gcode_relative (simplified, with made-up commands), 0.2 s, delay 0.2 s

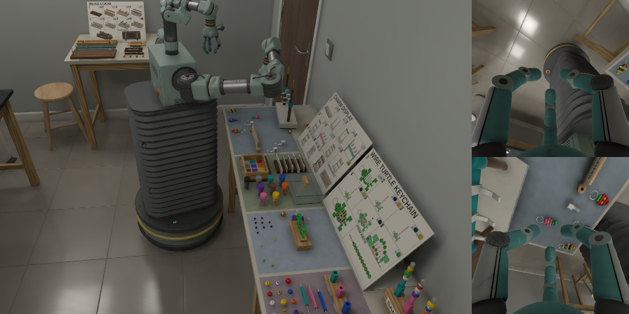R 455 -164 983, -6 -1 -100, -92 38 5, 36, tips 0 -26 147, 23 13 147, -22 13 147. L 328 318 1036, 0 0 -100, 76 -65 0, 32, tips 0 24 146, 21 -12 147, -21 -12 147. Base. Camera -359 -1689 1867, 32 73 -61, 93 -38 3

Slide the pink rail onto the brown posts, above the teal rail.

T1 G91 G1 X0.2 Y0.6 Z0.0 A0.0 B0.0 C0.0 S36.6
T2 G91 G1 X0.2 Y0.6 Z-0.3
M100 (base) -5.3 -13.4 0.5
